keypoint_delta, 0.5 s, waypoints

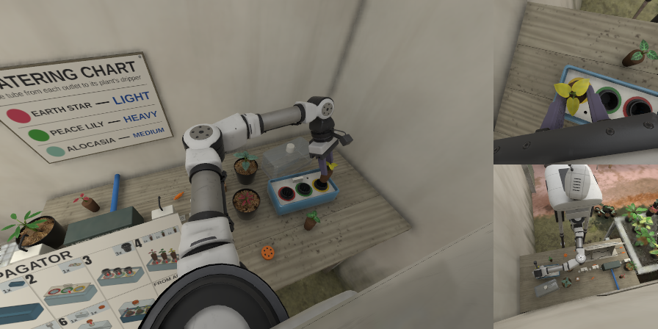R 287 510 441, 31 90 -30, -69 0 -72, 32. Base. Camera 1465, 0 74 67, 100 0 0

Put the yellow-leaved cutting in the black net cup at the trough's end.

R499548502497500496503500503
